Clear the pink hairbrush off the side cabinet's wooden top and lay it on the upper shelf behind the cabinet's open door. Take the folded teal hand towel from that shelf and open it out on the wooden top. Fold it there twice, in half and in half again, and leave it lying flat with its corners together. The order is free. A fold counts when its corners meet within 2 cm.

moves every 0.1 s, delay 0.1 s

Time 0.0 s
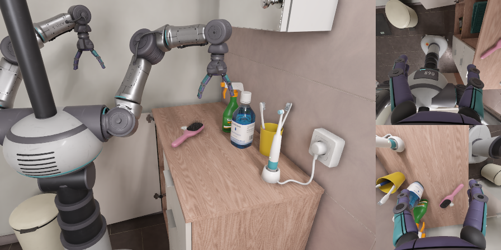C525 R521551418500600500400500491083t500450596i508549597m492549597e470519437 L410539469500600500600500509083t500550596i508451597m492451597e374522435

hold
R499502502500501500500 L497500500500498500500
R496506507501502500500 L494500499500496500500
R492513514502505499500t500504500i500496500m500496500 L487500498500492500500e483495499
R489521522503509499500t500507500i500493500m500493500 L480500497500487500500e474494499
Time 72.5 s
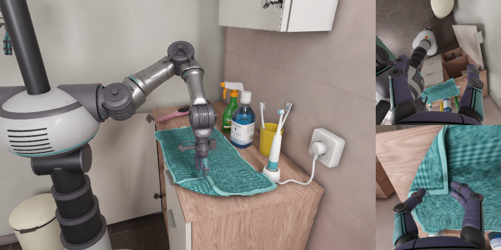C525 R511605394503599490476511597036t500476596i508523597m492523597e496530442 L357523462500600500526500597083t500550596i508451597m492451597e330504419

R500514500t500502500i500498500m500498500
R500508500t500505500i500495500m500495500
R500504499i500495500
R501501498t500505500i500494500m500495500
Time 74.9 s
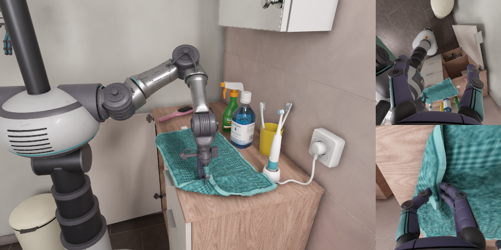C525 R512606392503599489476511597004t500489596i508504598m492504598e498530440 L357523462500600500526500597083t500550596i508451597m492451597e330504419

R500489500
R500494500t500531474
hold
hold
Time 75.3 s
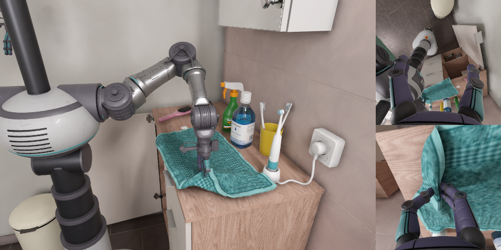C525 R511602392502599489476511597003t500489595i508504598m492504598e497529441 L357523462500600500526500597083t500550596i508451597m492451597e330504419

hold
R500506500
R500512499i500471476
R501514498t500525484i500480485m500479485
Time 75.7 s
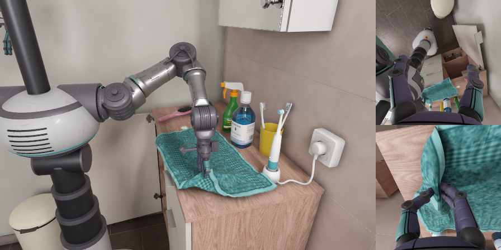C525 R511604392502599489476511597003t500489595i508504598m492504598e497530440 L357523462500600500526500597083t500550596i508451597m492451597e330504419

R501513497t500507497i500499496m500499496
R500508497t500492501i500514498m500514498
R500503497t500488501i500515498m500515498
R501500497t500488501i500515499m500514498
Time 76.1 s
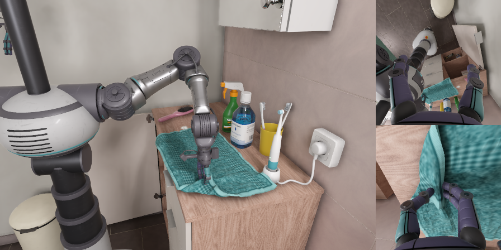C525 R512609390502599489476511597014t500486595i508512597m492512597e500532438 L357523462500600500526500597083t500550596i508451597m492451597e330504419

R501499497t500494501i500508500m500507500
R501499496t500499500i500502500m500502500
R501499496
R501500497
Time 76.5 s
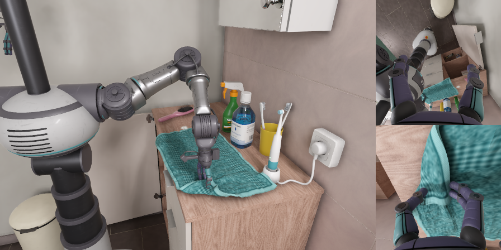C525 R512608389503599489476511597032t500478596i508521596m492521596e500533437 L357523462500600500526500597083t500550596i508451597m492451597e330504419

R501500497
hold
R500499498
hold
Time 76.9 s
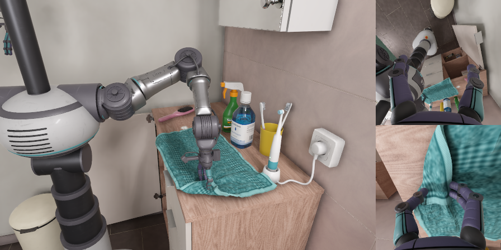C525 R513608388502599489476511597031t500479596i508521596m492521596e501533436 L357523462500600500526500597083t500550596i508451597m492451597e330504419

hold
hold
R496499502498500499500t500499500
R492499503495500498500
R488499504493500498500
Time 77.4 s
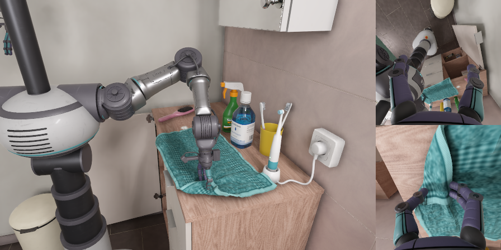C525 R512608388503599488476512596031t500479596i508521596m492521596e501533437 L357523462500600500526500597083t500550596i508451597m492451597e330504419

R486500505493500499500
R487503502
R490505499498500500500t500501500i500499500m500499500
R495503497t500505500i500496500m500496500
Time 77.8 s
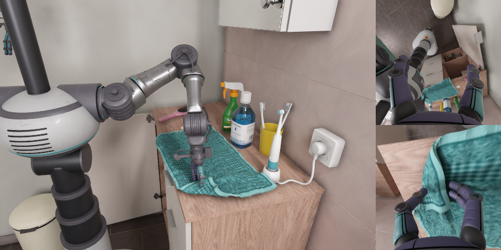C525 R507609389505598480477521595031t500478596i508521596m492521596e498532441 L357523462500600500526500597083t500550596i508451597m492451597e330504419

R498501498
R500500498t500505500i500496500m500496500
R501500497t500504500i500496500m500496500
R501499497t500504500i500496500m500496500
